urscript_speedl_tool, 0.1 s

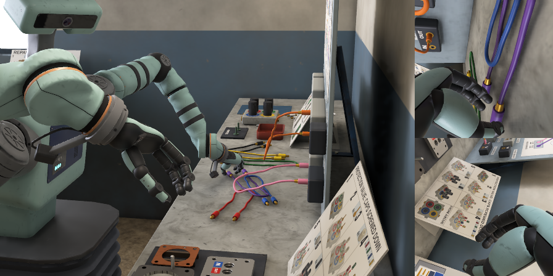R -50 272 691, 53 79 -31, 51 0 86, 27, tips 13 20 105, 18 59 106, 4 59 106. L 68 639 1795, -11 77 62, -94 12 -31, 27, tips 12 -20 104, 18 -59 105, 3 -59 106. Base. Camera 659, 0 28 96, 100 2 0

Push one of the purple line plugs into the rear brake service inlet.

speedl(in_tool([0.000, 0.000, 0.000, 0.00, 0.00, 0.00]), a=5) # right
rq_move(168) # right
set_thumb([0.000, 0.000, 0.000]) # right
set_index([0.000, 0.000, 0.000]) # right
set_middle([0.000, 0.000, 0.000]) # right
speedl(in_tool([0.021, 0.006, 0.013, 0.00, 0.00, 0.00]), a=5) # left
rq_move(170) # left
set_thumb([0.000, 0.000, 0.000]) # left
set_index([0.000, 0.000, 0.000]) # left
set_middle([0.000, 0.000, 0.000]) # left
set_base([0.000, 0.000, 0.00])
